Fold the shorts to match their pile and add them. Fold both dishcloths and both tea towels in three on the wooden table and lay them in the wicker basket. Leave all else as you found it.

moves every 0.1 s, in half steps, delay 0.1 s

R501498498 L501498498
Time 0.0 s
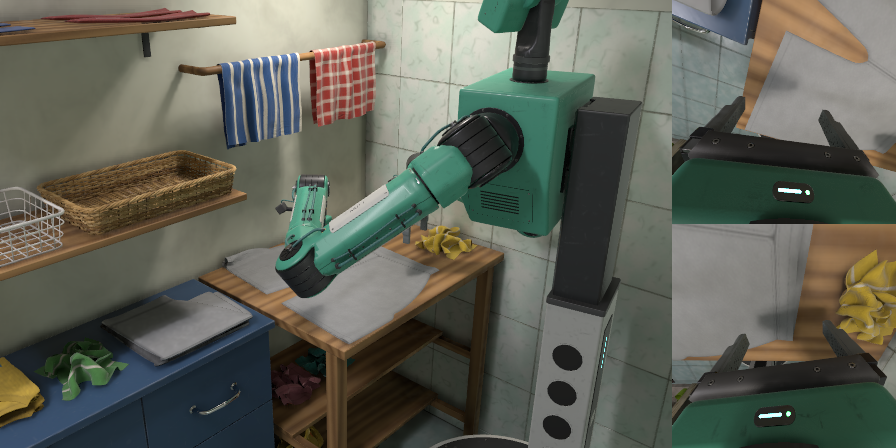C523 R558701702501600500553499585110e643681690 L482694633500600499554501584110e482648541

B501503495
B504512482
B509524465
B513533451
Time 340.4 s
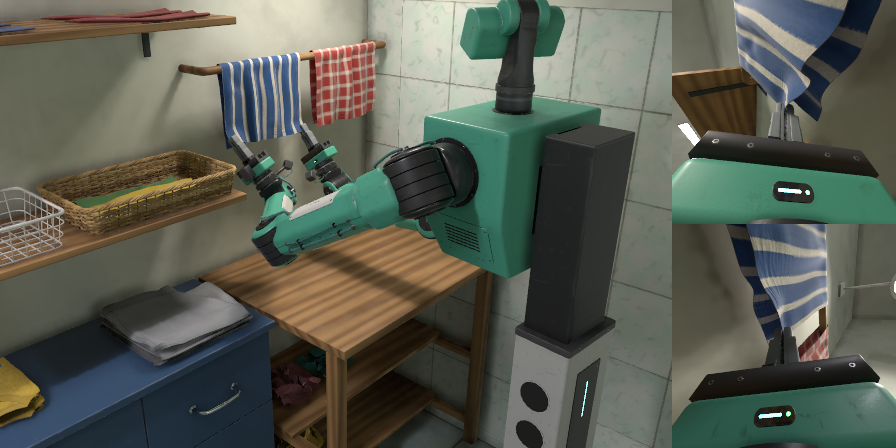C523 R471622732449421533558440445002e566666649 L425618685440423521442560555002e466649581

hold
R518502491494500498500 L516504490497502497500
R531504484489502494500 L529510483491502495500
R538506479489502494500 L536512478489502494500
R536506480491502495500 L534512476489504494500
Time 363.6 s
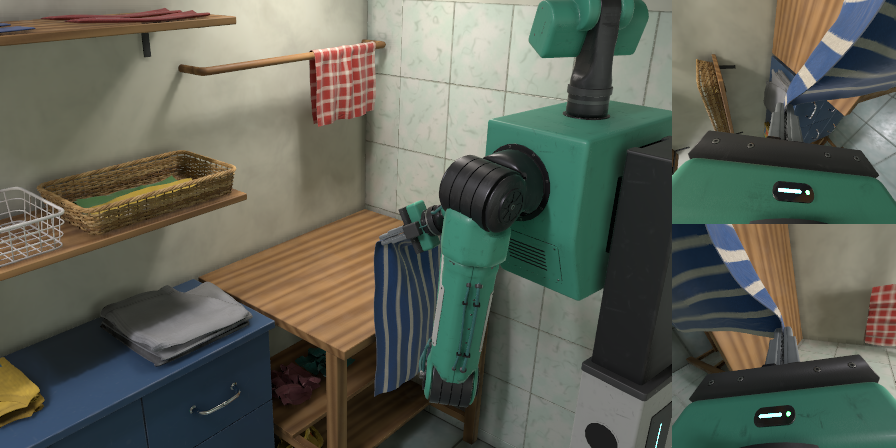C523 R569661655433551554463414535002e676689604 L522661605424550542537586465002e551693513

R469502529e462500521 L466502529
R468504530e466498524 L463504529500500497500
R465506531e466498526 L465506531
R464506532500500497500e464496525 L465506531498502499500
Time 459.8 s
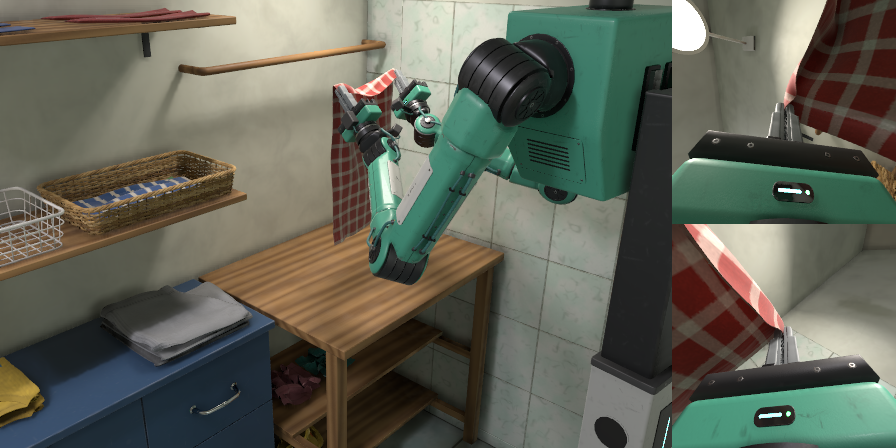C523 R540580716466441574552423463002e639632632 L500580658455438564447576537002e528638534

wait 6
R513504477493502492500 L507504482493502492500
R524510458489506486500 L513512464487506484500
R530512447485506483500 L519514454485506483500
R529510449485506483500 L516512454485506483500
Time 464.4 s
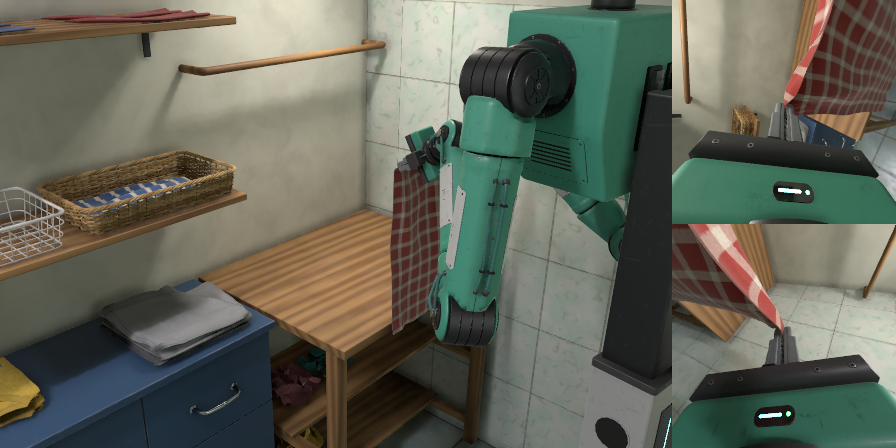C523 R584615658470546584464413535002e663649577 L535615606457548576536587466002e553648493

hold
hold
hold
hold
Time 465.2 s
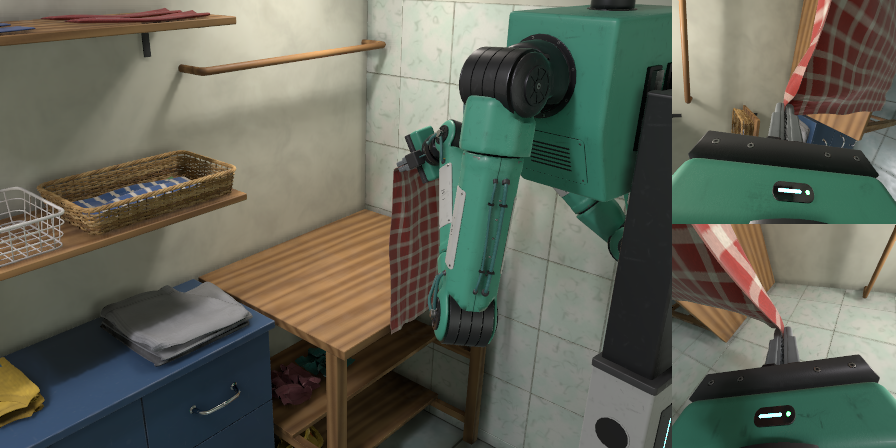C523 R584615658470546584464413535002e663649577 L535615606457548576536587466002e552648493

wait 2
R501502498 L501502498
R501508498e495510496 L501508498e502510501
R501520498e495522496 L501520498e502524501
R503530497e496534499 L501530498e500534503
R501540498e500540500 L501540498e498540499
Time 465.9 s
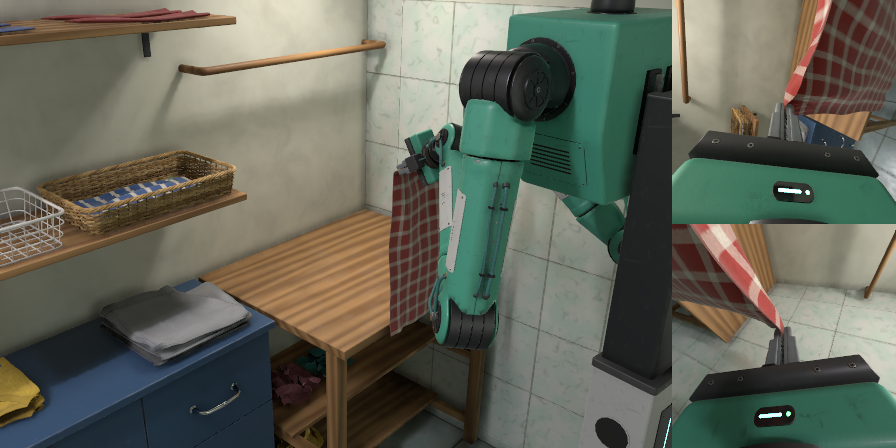C523 R584619658470546584464413535002e662653576 L535619606457548576536587466002e553652493

R501550498e506542499 L503548500e501540493
R501548498e507540498 L504548498e501540493
R503540497e500540500 L503540497e500540497
R503536497e497540500 L501538498e499540502
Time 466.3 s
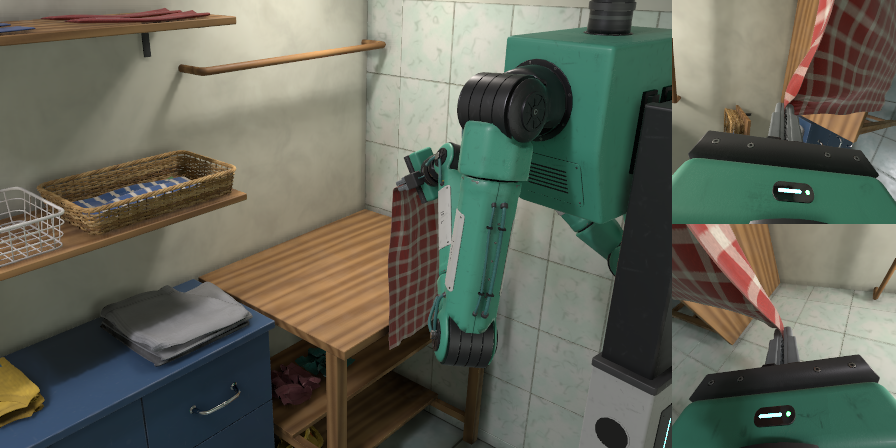C523 R584630658470546584464413535002e664662575 L535629606457548576536587466002e553661491

R501538498e499540502 L501540498e499540502
R501536498e497540503 L501536498e500540503
R503538500e499540502 L501536498e500540503
R503538500e499540502 L501538498e499540502
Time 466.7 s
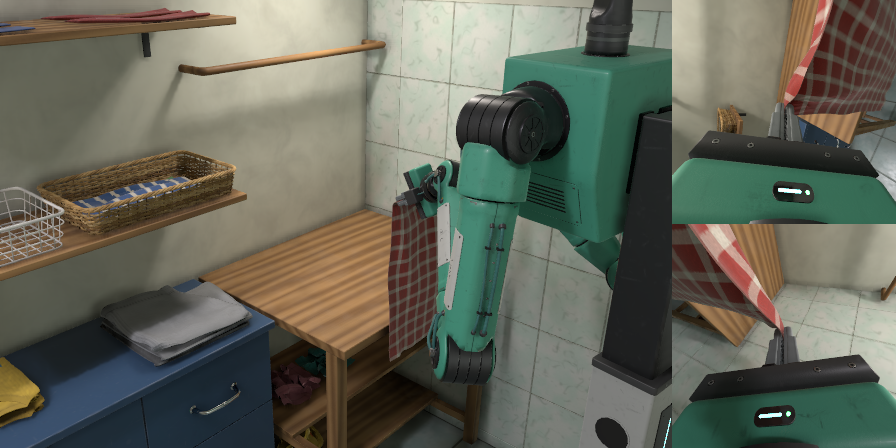C523 R584638658470546584464413535002e664671575 L535638606457548576536587466002e553670492

R501536498e496540502 L501538498e499540502
R501536498e496540502 L501536498e500540503
R501536498e497540500 L503536500e500540503
R501538498e500540500 L503538500e499540502
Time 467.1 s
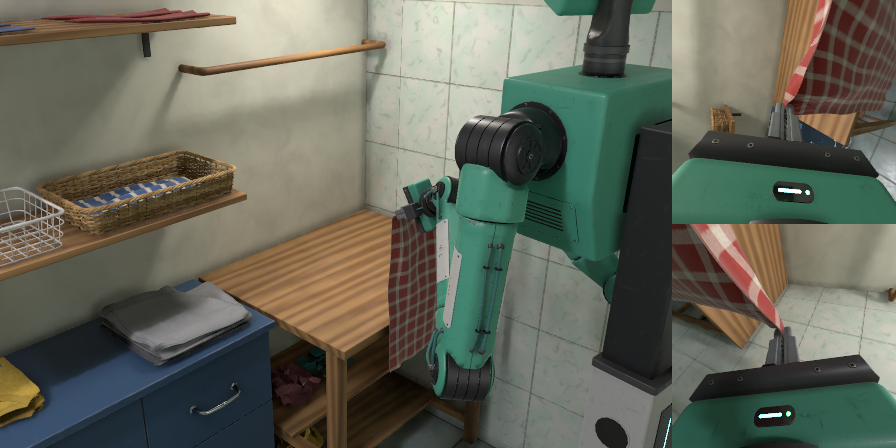C523 R584647658470546584464413535002e663680576 L535647606457548576536587466002e553679492

R501538498e499540502 L501538498e500540500
R501538498e499540502 L501538498e500540500
R501536498e497540500 L501536498e499540502
R503532497e496540502 L501532498e498540506
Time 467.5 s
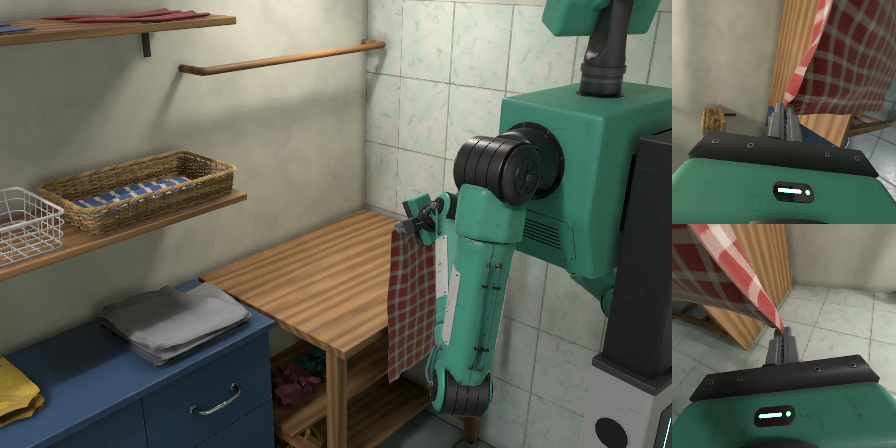C523 R584656658470546584464413535002e663689575 L535656606457548576536587466002e553688492

R503524497e489540507 L501524498e498540512
R501514498e491526505 L501514498e500526510
hold
L503498497
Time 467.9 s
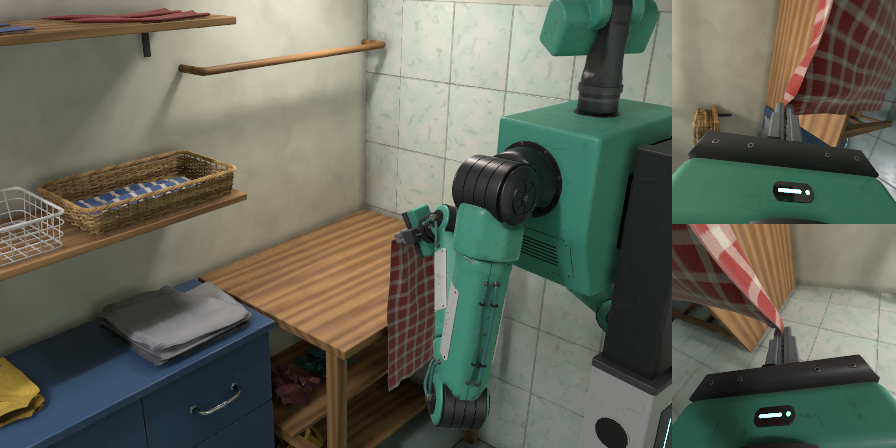C523 R584660658470546584464413535002e662694576 L535660606457548576536587466002e553693493

hold
hold
hold
hold
hold
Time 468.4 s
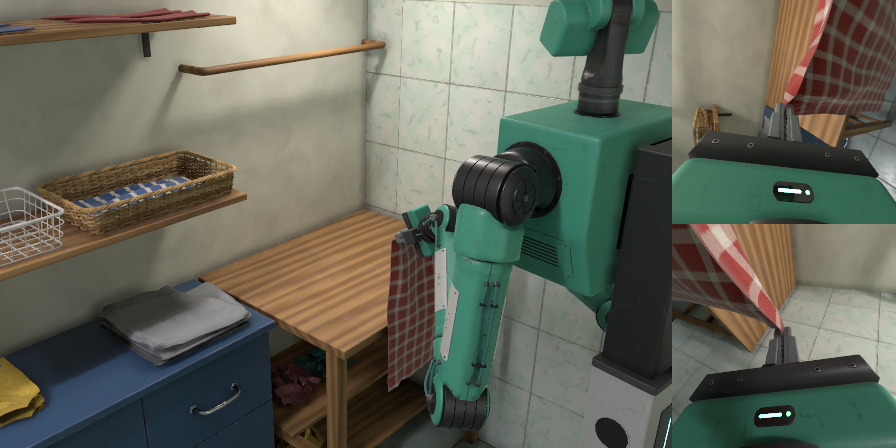C523 R584661658470546584464413535002e662694576 L535660606457548576536587466002e553693493

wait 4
R487498513 L486500514
R471500526500500497500 L470500527
R462502534 L462502534498502499500
R465502534 L464502532
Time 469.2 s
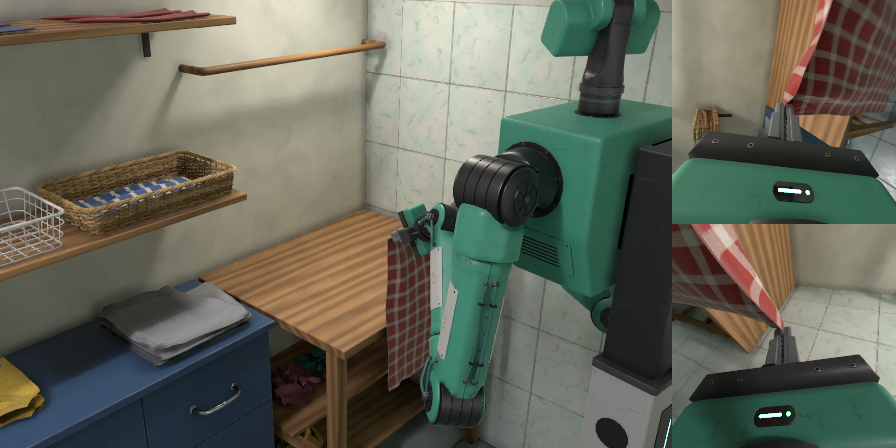C523 R580661662471546584463414535002e656694581 L530661610457549576536587465002e548693498

R468502530 L468502530500500497500
R469502529498500499500 L468502530
R468504530 L466504529
R465506531 L465506531
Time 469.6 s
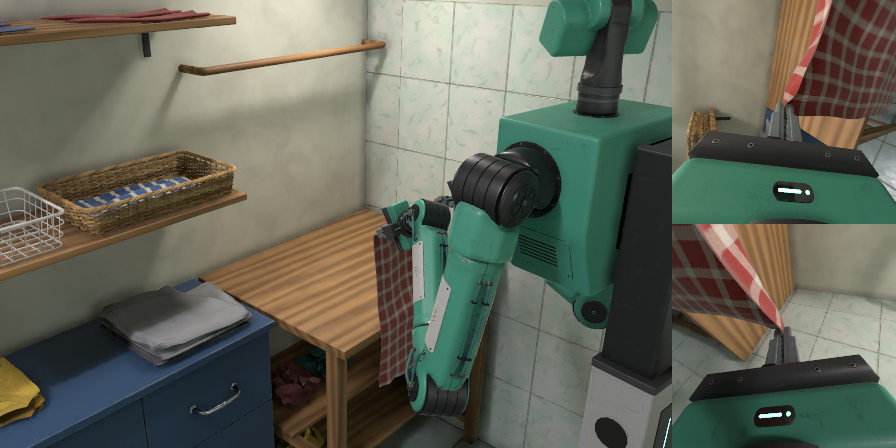C523 R572662669471547583462414536002e649693587 L522662617458550576537586465002e543692504

R465506531 L466506532498500499500
R468506530 L465506531
R466506532498500499500 L466506532
R466506532 L466508532e483494525
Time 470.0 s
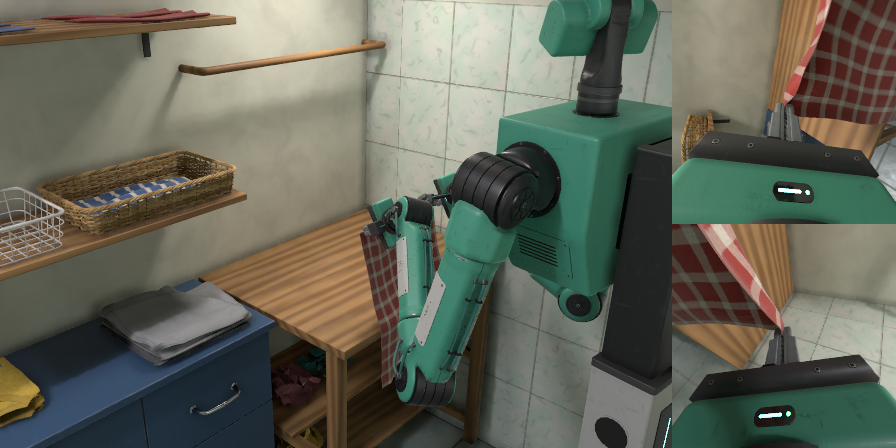C523 R564664677472547583462415536002e643692593 L514664625458550575538585464002e538691510

R466506532 L465508531498500499500e484494526
R468508530 L468508530
R466510529498500499500 L466508532498500499500
R468510530497498497500 L465510531
